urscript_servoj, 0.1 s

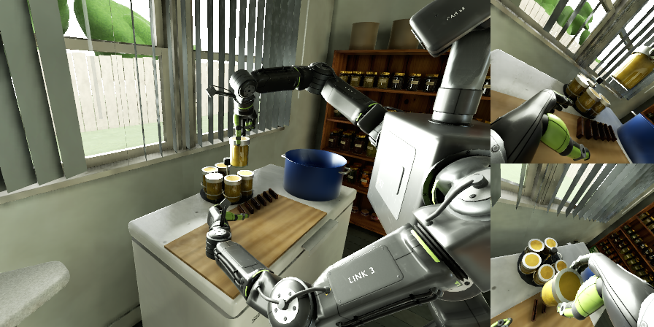R joints 126 41 -120 93 86 -106 124, 504 -326 292, -1 1 -100, 13 -99 -1, 65, tips 17 7 125, 24 87 126, 6 87 125, -10 43 56, -22 41 51. L joints 44 3 -61 59 123 -29 -6, 493 -205 70, -40 -89 -21, -91 41 -1, 89, tips 15 6 124, 21 -97 127, 4 -100 125, -12 -100 121, -27 -96 106. Torso joints 464. Base. Camera 309 562 527, 18 -92 -34, -98 -20 4
servoj([2.1981, 0.7115, -2.0978, 1.6270, 1.5070, -1.8496, 2.1567]) # right
rq_move(83) # right
set_thumb([0.017, 0.007, 0.125]) # right
set_index([0.024, 0.087, 0.126]) # right
set_middle([0.006, 0.087, 0.125]) # right
set_ring([-0.010, 0.043, 0.056]) # right
set_little([-0.022, 0.041, 0.051]) # right
servoj([0.7629, 0.0490, -1.0726, 1.0210, 2.1407, -0.5138, -0.1060]) # left
rq_move(18) # left
set_thumb([0.015, 0.006, 0.124]) # left
set_index([0.021, -0.097, 0.127]) # left
set_middle([0.004, -0.100, 0.125]) # left
set_ring([-0.012, -0.100, 0.121]) # left
set_little([-0.027, -0.096, 0.106]) # left
set_torso([0.464])
set_base([0.000, 0.000, 0.0000])

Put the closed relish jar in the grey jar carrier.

servoj([2.2078, 0.7859, -2.1431, 1.5210, 1.4398, -1.8244, 2.0369]) # right
rq_move(123) # right
set_thumb([0.016, 0.038, 0.120]) # right
set_index([0.022, 0.072, 0.125]) # right
set_middle([0.006, 0.072, 0.122]) # right
set_little([-0.021, 0.041, 0.051]) # right
servoj([0.7622, 0.0522, -1.0724, 1.0254, 2.1409, -0.5136, -0.1054]) # left
rq_move(17) # left
set_index([0.021, -0.102, 0.125]) # left
set_middle([0.004, -0.101, 0.125]) # left
set_ring([-0.012, -0.101, 0.121]) # left
set_little([-0.028, -0.100, 0.104]) # left
set_base([0.000, 0.000, 0.0002])
